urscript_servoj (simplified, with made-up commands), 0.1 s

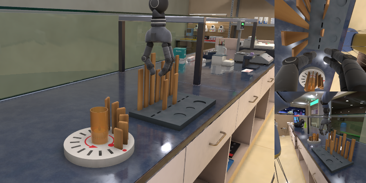R joints 125 28 -116 119 -67 25 0, 640 -75 215, -4 2 -100, -100 3 4, 22, tips 0 -23 177, 15 21 178, -15 21 178. Torso joints 615. Base. Camera 222 863 423, 46 -84 -28, -87 -49 2
servoj([2.1783, 0.4902, -2.0182, 2.0694, -1.1750, 0.4353, -0.0010])
rq_move(218)
set_thumb([0.000, -0.023, 0.177])
set_index([0.015, 0.021, 0.178])
set_middle([-0.015, 0.021, 0.178])
set_torso([0.615])
set_base([0.000, 0.000, 0.0000])

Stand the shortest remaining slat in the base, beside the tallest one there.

servoj([2.1929, 0.5606, -2.0450, 2.1055, -1.2006, 0.4292, 0.0074])
